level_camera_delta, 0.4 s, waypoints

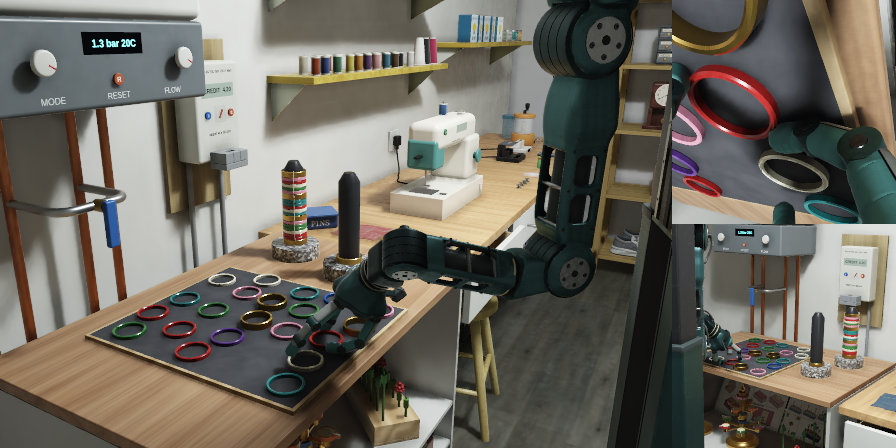R -10 508 922, -45 89 4, 11 10 -99, 88, tips 0 -72 154, -1 -1 145, -73 42 153. Base. Camera 523, 0 30 96, 100 0 0

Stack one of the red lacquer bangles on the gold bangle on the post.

R500466509499500501496t500511502i496497497m500500500 B500500500
